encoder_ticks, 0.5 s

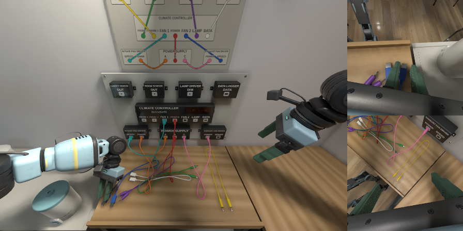R joints 106 68 -61 123 100 -90 3, 427 -271 305, 22 29 -93, 80 -60 0, 110. L joints 98 40 -101 86 101 -105 -150, 392 289 41, -63 19 -75, 30 95 -1, 23. Torso joints 446. Base. Head 0 34. Camera 179 0 579, 83 0 -55, 0 -100 0
3256,2824,1357,3445,3191,1025,2077,110,3162,2507,895,3032,3199,854,343,23,446,0,0,2048,2049,2431

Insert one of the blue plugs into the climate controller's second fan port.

3256,2821,1356,3442,3190,1025,2076,110,3127,2471,890,2962,3178,870,311,23,446,0,0,2048,2049,2430
